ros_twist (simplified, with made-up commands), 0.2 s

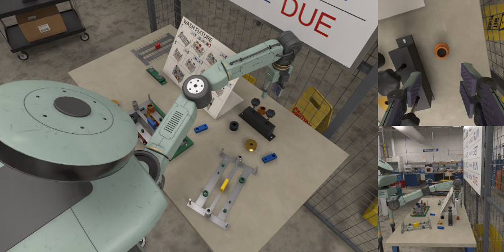R 884 12 148, -1 -1 -100, 96 -28 -1, 52. Base. Camera 131 -342 958, 37 45 -81, 76 -64 0

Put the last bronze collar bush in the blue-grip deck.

twist: {linear: {x: 0.021, y: 0.031, z: -0.139}, angular: {x: 0.00, y: 0.00, z: 0.00}}
gripper: {position: 0.052}
cmd_vel: {linear: {x: 0.000, y: 0.000}, angular: {z: 0.00}}
